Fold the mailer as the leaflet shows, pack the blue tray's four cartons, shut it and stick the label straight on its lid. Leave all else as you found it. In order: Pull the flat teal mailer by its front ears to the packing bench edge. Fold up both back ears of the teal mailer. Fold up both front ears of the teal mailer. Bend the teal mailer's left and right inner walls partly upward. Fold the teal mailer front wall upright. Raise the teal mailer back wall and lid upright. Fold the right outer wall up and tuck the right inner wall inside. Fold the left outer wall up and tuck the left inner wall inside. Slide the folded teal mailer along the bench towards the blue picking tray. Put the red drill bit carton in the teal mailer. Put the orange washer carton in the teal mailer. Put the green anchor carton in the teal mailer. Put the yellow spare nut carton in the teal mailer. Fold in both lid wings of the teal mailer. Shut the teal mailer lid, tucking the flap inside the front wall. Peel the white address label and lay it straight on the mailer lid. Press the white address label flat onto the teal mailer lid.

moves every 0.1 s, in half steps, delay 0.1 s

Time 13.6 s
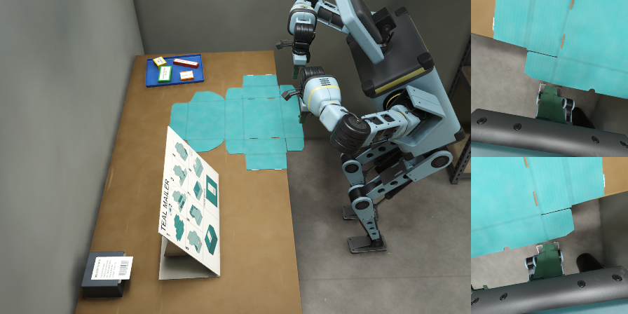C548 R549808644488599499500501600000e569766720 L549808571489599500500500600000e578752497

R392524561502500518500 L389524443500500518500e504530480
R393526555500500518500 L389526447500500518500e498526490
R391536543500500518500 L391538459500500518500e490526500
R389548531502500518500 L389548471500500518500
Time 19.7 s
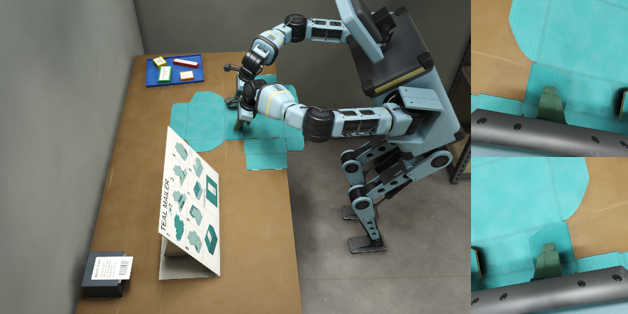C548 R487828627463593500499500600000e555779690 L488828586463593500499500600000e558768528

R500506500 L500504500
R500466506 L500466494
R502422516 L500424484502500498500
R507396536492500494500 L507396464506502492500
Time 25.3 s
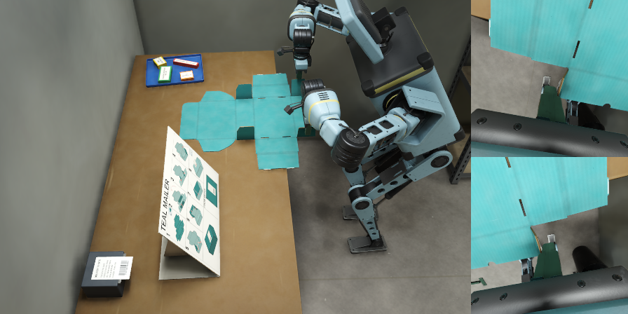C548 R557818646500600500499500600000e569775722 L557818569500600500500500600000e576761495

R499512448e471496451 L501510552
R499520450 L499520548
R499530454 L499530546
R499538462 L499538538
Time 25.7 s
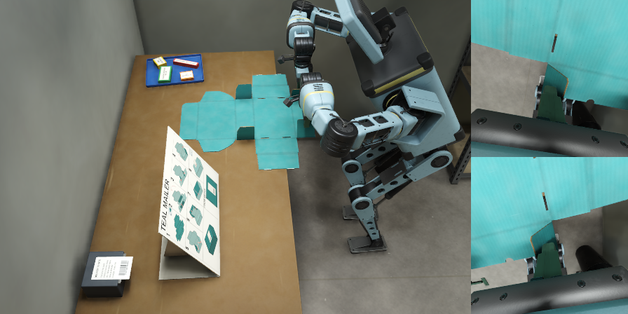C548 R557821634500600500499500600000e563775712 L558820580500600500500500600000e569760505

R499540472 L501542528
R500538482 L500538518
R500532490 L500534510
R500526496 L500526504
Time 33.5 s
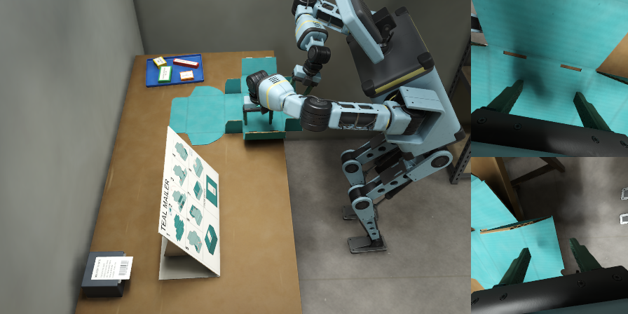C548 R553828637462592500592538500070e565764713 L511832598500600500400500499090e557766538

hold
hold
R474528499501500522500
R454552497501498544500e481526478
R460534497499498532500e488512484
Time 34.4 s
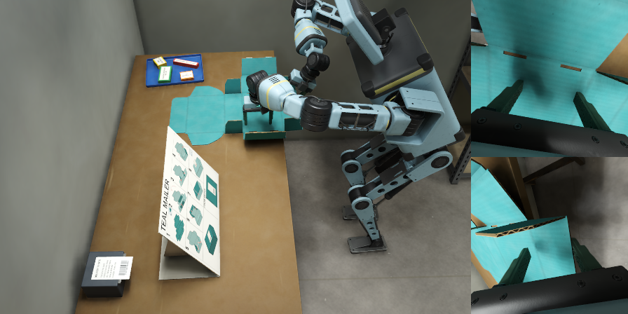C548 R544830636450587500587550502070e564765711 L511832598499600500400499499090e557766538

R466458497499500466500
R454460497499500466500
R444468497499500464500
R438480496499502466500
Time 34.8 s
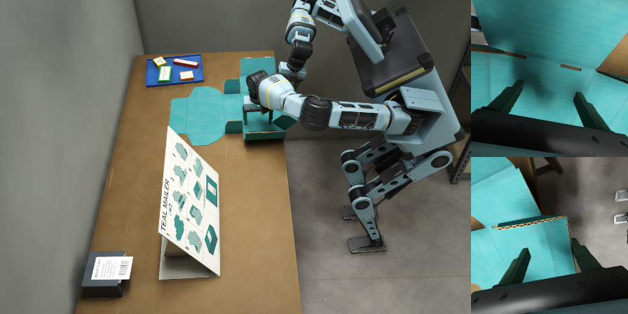C548 R538821636474597500597526502070e566760713 L511832598499600500400499499090e557765538

R440496497499504470500
R464518495492530480500
R490538492488560492508e494514496
R502544490486576498500
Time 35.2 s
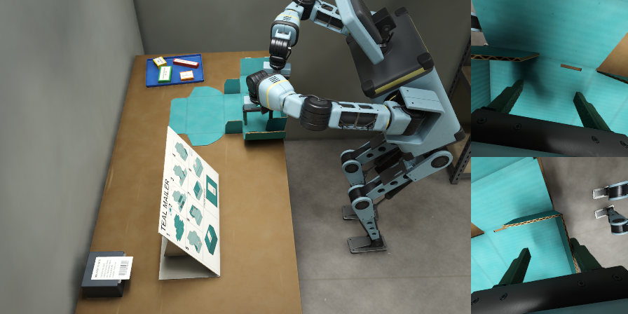C548 R530822635493600498599506487070e563763708 L511832598499600500400499499090e557765538

R504544486486578498519
R500546482484580496500
R496546480486578494518
R496544486492552494500
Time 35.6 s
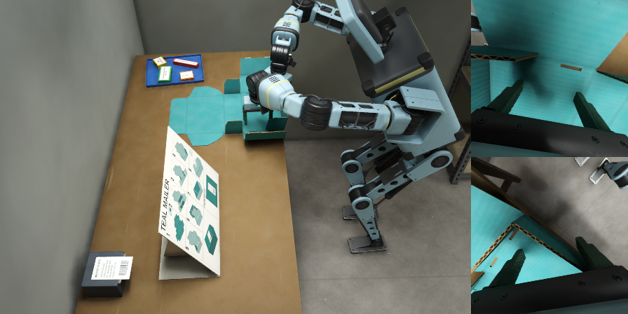C548 R531830632493599491577500436097e563766710 L511832598499600500400499499090e557765538

R496538494496520498500 L502518500500502500500
R500540502 L502498498500502502500
R498542504498502494493 L500468498500502506500
R496542508e498516502 L492430494500500510500
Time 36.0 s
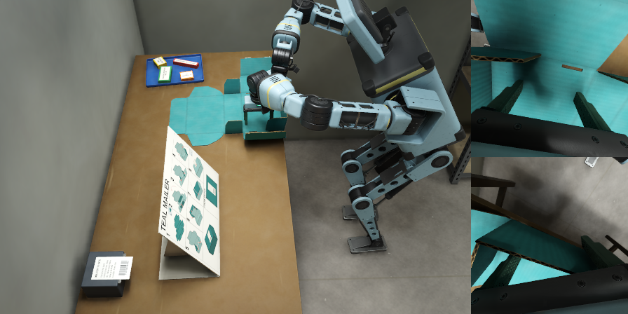C548 R530832631489599491566501425108e562768709 L512831598499600500400499499090e557765538

R498540506494502488491 L482404492500500512497
L460408481500500514500
R496502500498500498504 L500526502500500496500
hold
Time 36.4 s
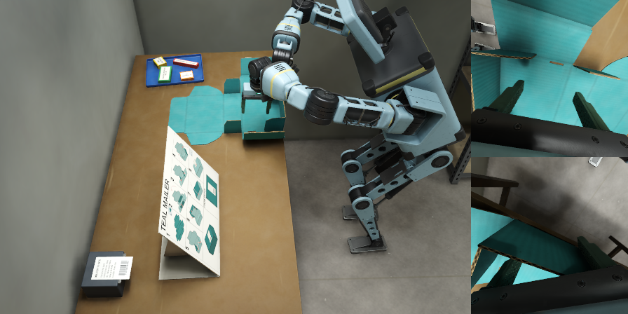C548 R530832632488599493566503425096e562767708 L508814596490600500401490499087e560756535

hold
hold
hold
hold
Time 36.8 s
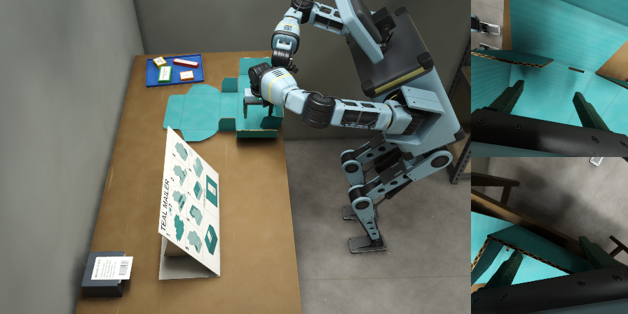C548 R529832632487599494566504425100e562766708 L510822597495600500400495499087e558760536

hold
hold
R500496500498500498494 L478528499500506494500
R500488500 L458554499500510490503
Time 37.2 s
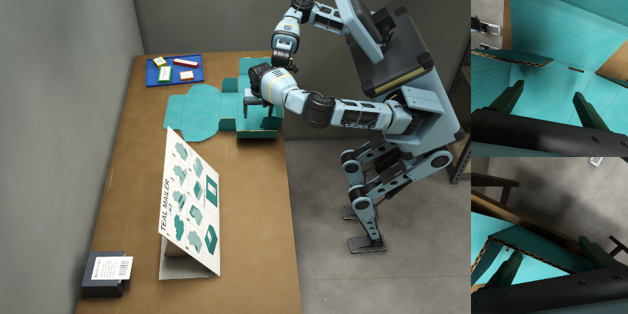C548 R529832632488599494566503425100e562766708 L510823597495600500400495499087e558760536

R498484500498500498505 L468560499500506492500
R498484498498502498500 L488546500
R492488496492508494500 L500526500
R482494492488512488494
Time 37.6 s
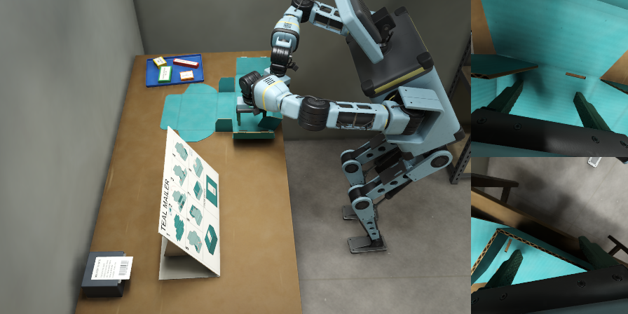C548 R529829632489599493565502424100e563765708 L504832597500600500400500503090e556768541

R482504494492510490500
R490514498
R496522500
R498526500
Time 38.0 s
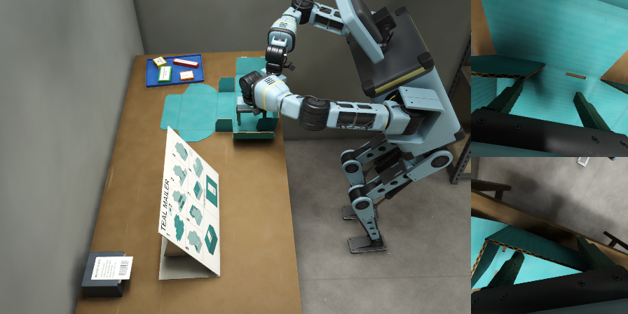C548 R527830631494599488561494421094e562767708 L504832597500600500400500503090e556768541

R498528500
R498528502
R498530502
hold
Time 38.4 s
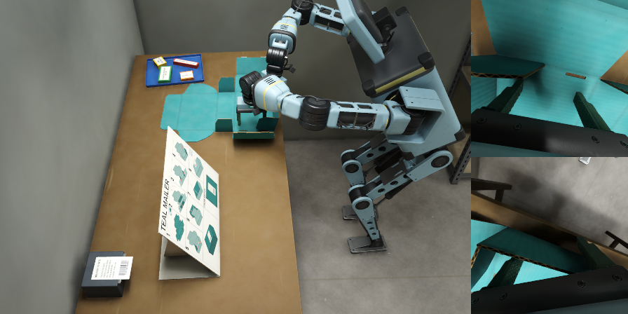C548 R527831631492599489561496421094e562768708 L504832597499600500400499503090e556768541

hold
hold
R496528504494498494500
R494528508492498494491
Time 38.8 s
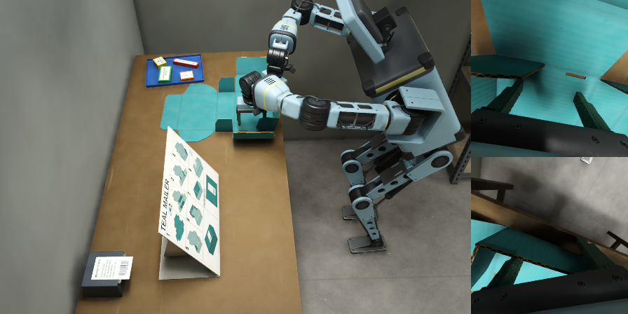C548 R527832631491599490561498421094e562768708 L504832597499600500400499503090e556768541

R490530512490498494500
R494530508490498494490 L502512498
R494530508 L500490498500500504500
R498530502 L498460498500500508500
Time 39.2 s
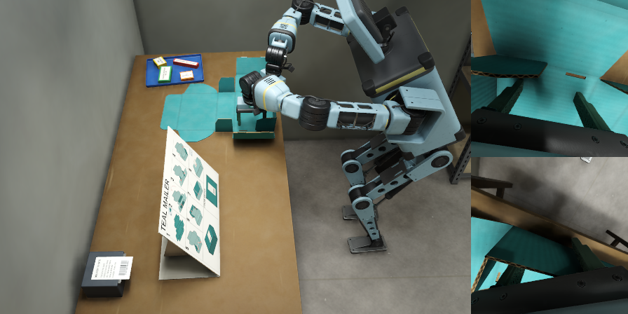C548 R525832633491599488562496421076e563769709 L504832597499600500400499503090e556768541

L488422498500500516500e510446488
L476406499500500518497e514442494
L450412493502500518500e512452506
L424436484502500518500e506478516
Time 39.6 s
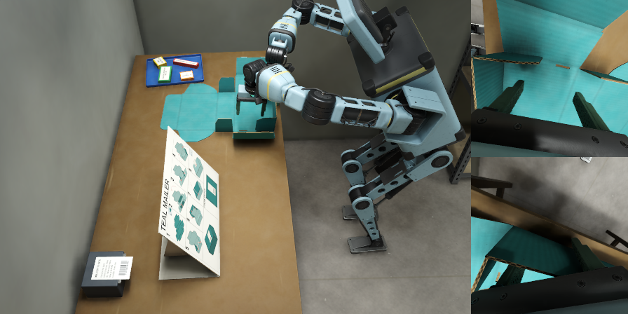C548 R525832633491599488562496421076e563769710 L502815596488599500401488503087e558759539

L407472472500500520500
L403508462500498518500
L415522462502498516500
L439520472500500512500
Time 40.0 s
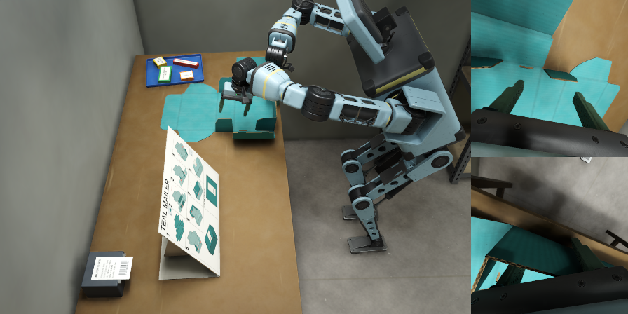C548 R525832633491599488562496421076e563769710 L483810589475597501403475502087e558759543

L466512485
L486506498500500502500
hold
hold
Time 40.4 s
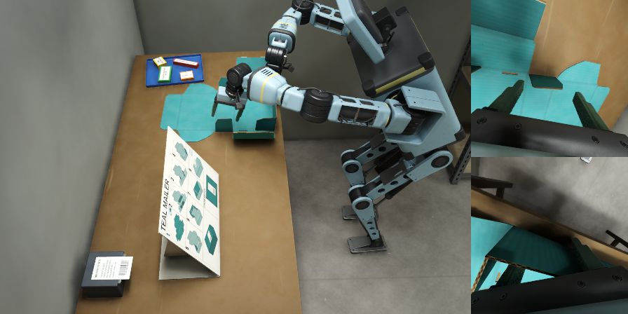C548 R525832633491599488562496421076e563769710 L478812587471596501404471503087e557762544

hold
hold
L494506502
L492508502
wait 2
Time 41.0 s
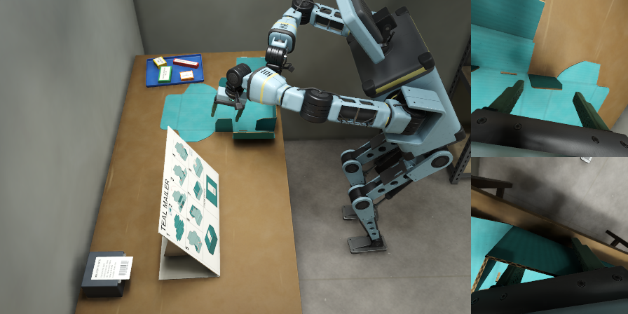C548 R525832633491599488562496421076e563769710 L477812587471596501404471502087e557762544

L496508502
L494534502500500496500
L494562500500500494500
L494572500500502492500
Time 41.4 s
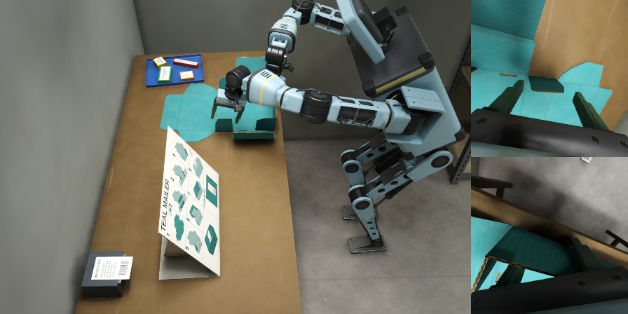C548 R525832633491599488562496421076e563769710 L477816587472596501404472502087e557763545

L494562500500500494500
L506536500500500496500
L520506498
L526480499500500496500
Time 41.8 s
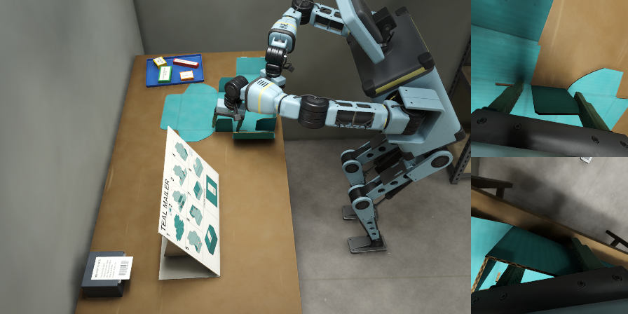C548 R525832633491599488562496421076e563769710 L478826586475597501403475503088e556770545

L532472501
L538468503498500492500
L544466501498500488500
L548472501500502484500
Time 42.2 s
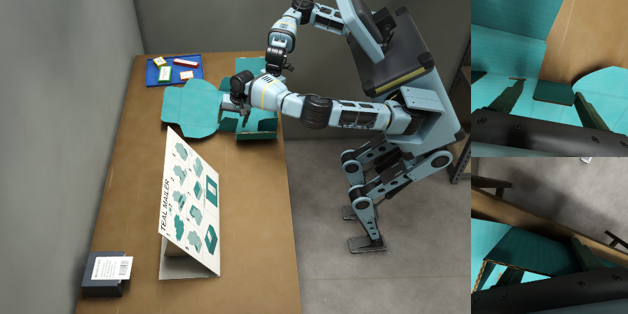C548 R525832633491599488562496422075e563769710 L485819586478597500403478502088e557764539

R496530500494502494500 L550480499500502484500
L534494501
L516504502498500492500
hold
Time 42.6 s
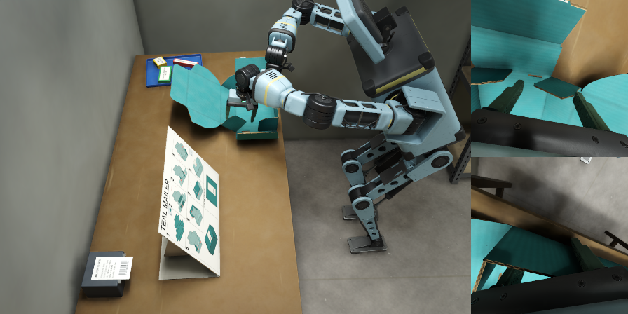C548 R525831633491599488562496422075e563769710 L492814586483599501401483503088e559760535

hold
L510506496500500484500
L520500492501498474500
L534496493499496464500
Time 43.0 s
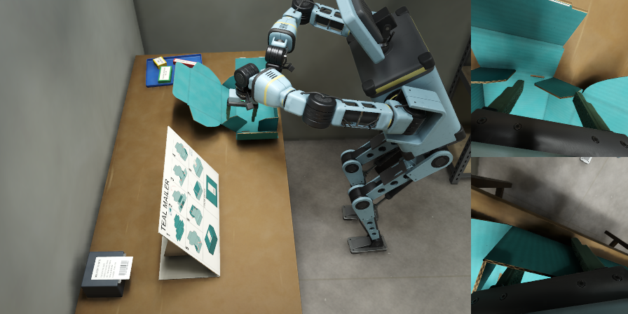C548 R525831633491599488562496422075e563769710 L494813585488599501401488502088e558760536

L544494497499496458500
L532500501499498468500
L514508500
hold
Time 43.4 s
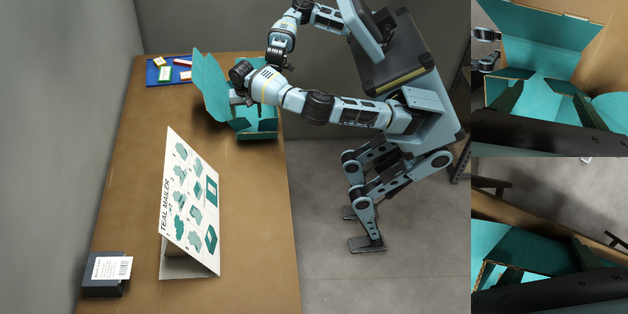C548 R525831633491599488562496422075e563769710 L500810585508600500400508500088e558761540

hold
L518514500500498492500
L534518501e503492474
L538524501498498494500
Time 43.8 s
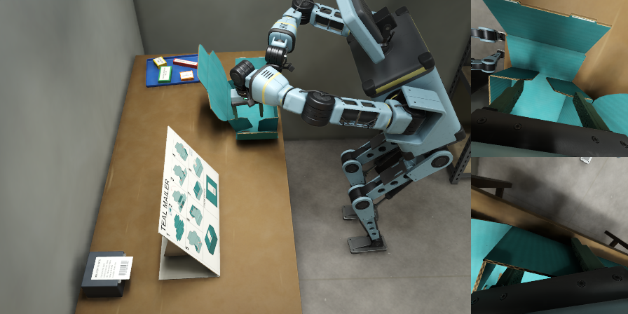C548 R525831633491599488562496422075e563769710 L503811585509600501400509499088e558760539

L534528501498498500500
L522532501500498510500
L512534498500500518500
L502530498500500512500
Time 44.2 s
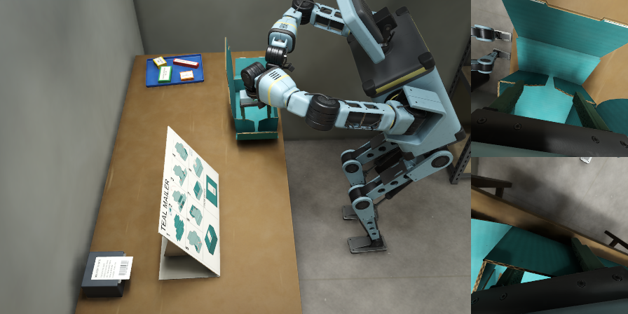C548 R525831633491599487562496422075e563769710 L509814585502600501400502498087e560758531

L500526500
hold
hold
R502514498494496494500 L502528500498500500497
R510498494494492494513 L502530500
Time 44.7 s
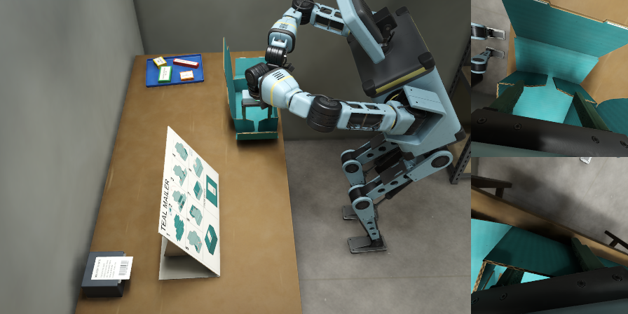C548 R525831633491599488562496422075e563769710 L509813585498600501400498498087e561757528

R514482492494492496500
R514464494496492500500e506476502
R510432496504474506500
R504402500512450514500 L504528500
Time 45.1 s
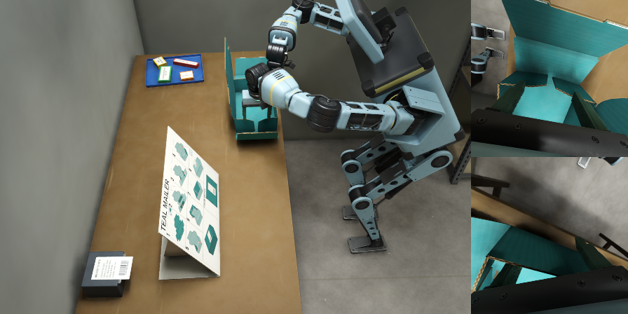C548 R528827632494599485566493426088e563767711 L509814585498600501400498498083e561756527

R502388500514438518500
R500390506514436518500
R485406530516436518500
R467428555516438518460
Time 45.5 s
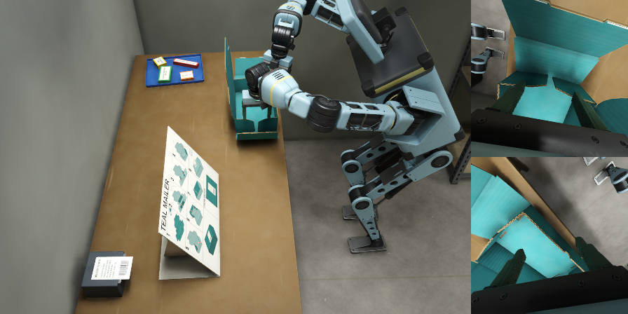C548 R529805632486599490591509459088e566756710 L509814585498600501400498498083e561756527

R450460581516436518460e529496545
R442486595516436518460e533508555
R438498598515436520460
R438500598515436520466
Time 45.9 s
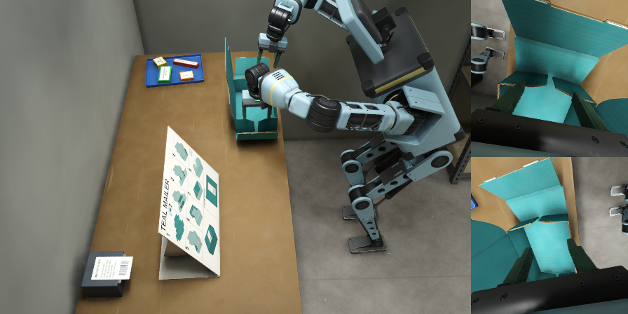C548 R520794648476597492597524506054e572754718 L509814585498600501400498498083e561756527

R439502601516436518500
R445502601516438518500
R461510605515436520500
R477524605515436520500
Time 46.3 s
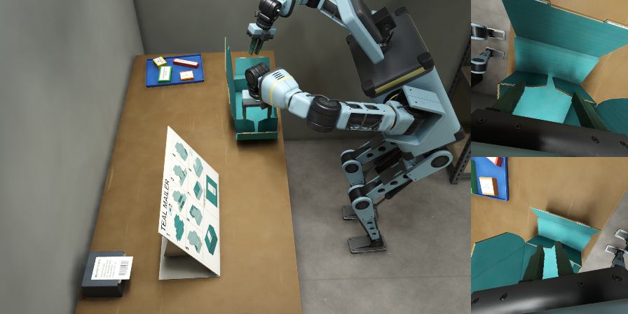C548 R507794669467594489579534551020e578761729 L509814585498600501400498498083e561756527

R490550588515436520500e557538555
R494572564515436520500
R497594530515436520500
R498606502516438518500
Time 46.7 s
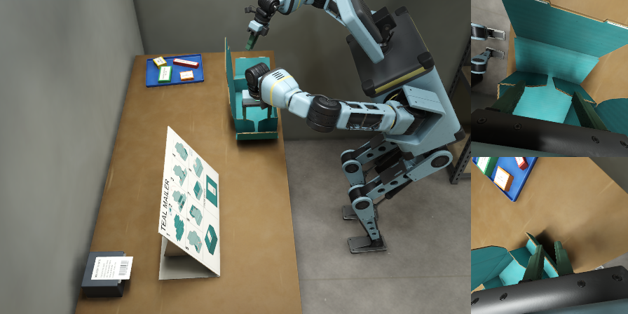C548 R504803688460590481540536584020e590769741 L509814585498600501400498498083e561756527

R498592492512448514500
R498566492508464510500
R498534496504480506500
hold
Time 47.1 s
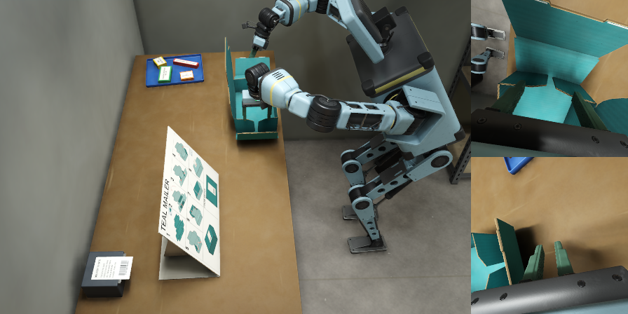C548 R504822688458587473503531595020e593778744 L509814585498600501400498498083e561756527

hold
hold
R495508456488500500500
R492512414476500499504e476506485
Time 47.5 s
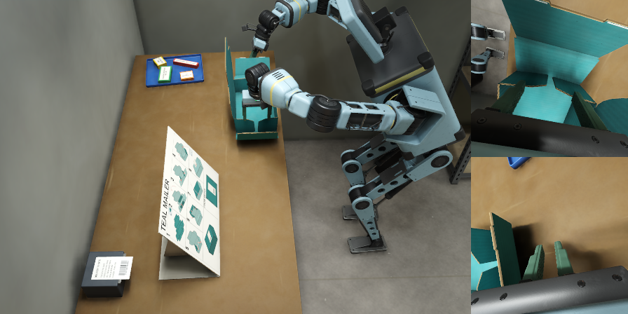C548 R504823688458587472499530595020e593778744 L509814585498600501400498498083e561756527

R494496416476498499500e480502488
R498472438480500502511e488494492
R499462442480500502500
R500466432482498502509
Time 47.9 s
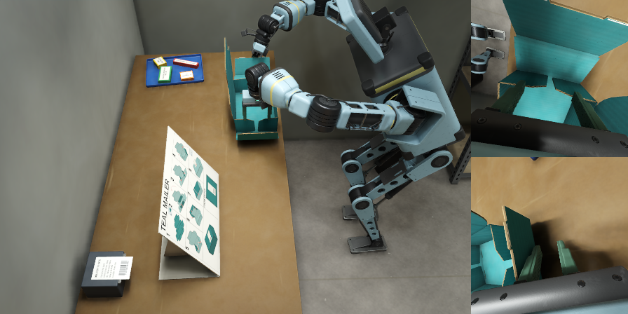C548 R503821674458581459500545589031e589778742 L509814585498600500400498498083e561756527

R500476428486496502500
R498476434490500502504 L502530498498500500490
R498484438494500500500 L502534496
R497492444 L502538498
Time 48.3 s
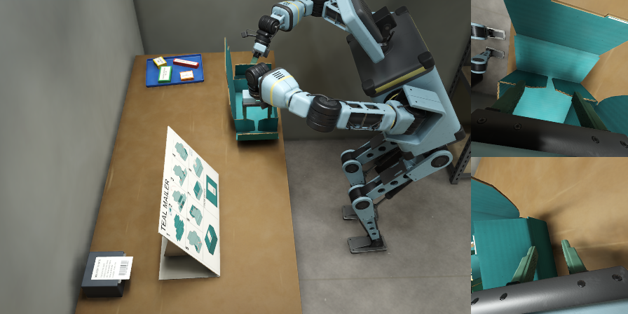C548 R504815661459577450499554584043e585778738 L509814585498600501400498498083e561756527

R497500450506500502500
R501510444518498500504
R501522446538496499500e447464445
R501526452554496497509 L498536500
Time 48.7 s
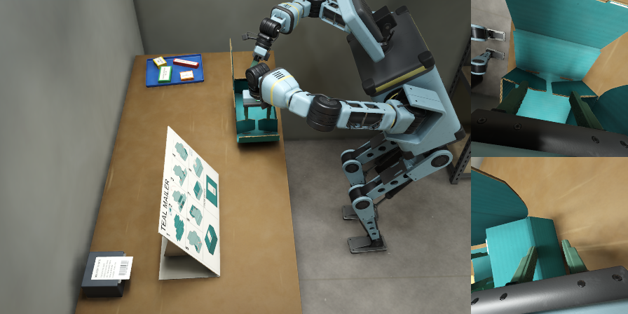C548 R503813652457578455500550587045e579776733 L510814585498600499400498498074e561756527

R501536470560496491500
R505550478556494485500
R506570480545494479500 L494534504502500500500
R508590484531494473486
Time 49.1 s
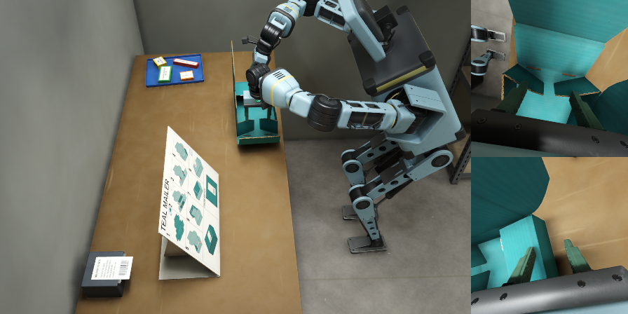C548 R503812648458590488500514599051e569765719 L510814585499600499400499498074e561757527

R490506498500500500500 L490506498500500500500
R490506508494502504511 L490506496
hold
hold
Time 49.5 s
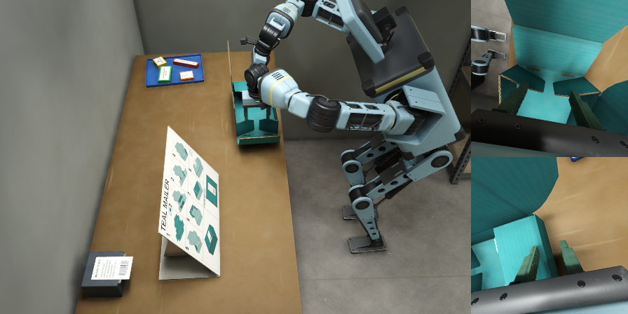C548 R502811647459591491501510600042e568764717 L509814584499600499400499499073e561756527

hold
R496516496480490500500 L500516498
R494520492454484501495 L500522500
R494522494436490498500 L500528500
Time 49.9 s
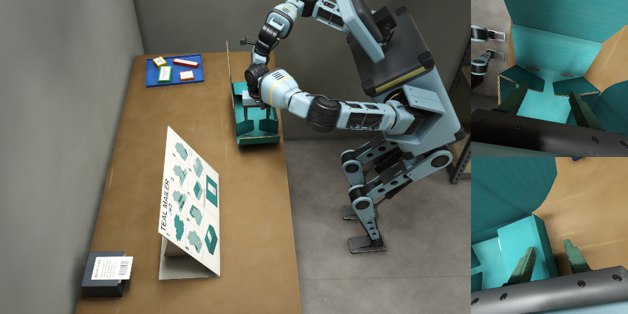C548 R502812647459590486498515599051e569766719 L509814584499600500400499498073e561756527

R496518494432496496494 L500532500
R496508492450500497500 L500534498
R496496488472500499500
R497496478494500500500e496496496
